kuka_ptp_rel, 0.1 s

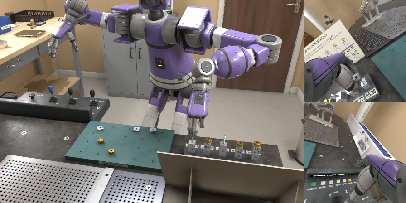R joints 116 97 -61 143 81 -91 61, 350 -332 272, 0 0 -100, 95 -30 0, 96, tips 15 -12 123, 21 106 124, 4 106 125, -13 107 122. L joints 83 87 -66 130 49 -68 69, 440 351 118, 1 1 -100, -95 -31 -1, 19, tips 16 -30 124, 23 -65 125, 7 -65 125, -10 -42 56. Torso joints 440. Camera 1225 640 695, -76 -44 -48, -50 87 -1

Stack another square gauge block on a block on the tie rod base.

L: PTP_REL {A1 -0.26, A2 -0.03, A3 -0.18, A4 -0.08, A5 -0.37, A6 0.28, A7 0.19}
L: GRIP(4.6)
